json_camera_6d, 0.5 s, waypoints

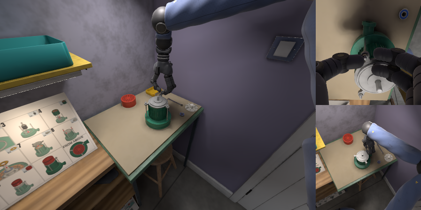R 23 -74 707, -2 86 51, 76 35 -55, 13, tips 0 -18 159, 15 17 160, -15 16 160. Base. Head -8 36. Camera 535, 0 -80 -60
{"arm": {"position": [0.023, -0.074, 0.707], "rotation": [0.648, -0.378, 0.662, 0.762, 0.346, -0.548], "gripper": 0.013, "thumb": [0.000, -0.018, 0.159], "index": [0.015, 0.017, 0.160], "middle": [-0.015, 0.016, 0.160]}, "base": [0.000, 0.000, 0.000], "head": [-0.147, 0.632]}

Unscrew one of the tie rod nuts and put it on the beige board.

{"arm": {"position": [0.023, -0.078, 0.707], "rotation": [0.998, 0.047, -0.041, -0.059, 0.507, -0.860], "gripper": 0.012, "thumb": [0.000, -0.018, 0.158], "index": [0.015, 0.017, 0.160], "middle": [-0.015, 0.017, 0.160]}, "base": [0.000, 0.000, 0.000], "head": [-0.145, 0.632]}
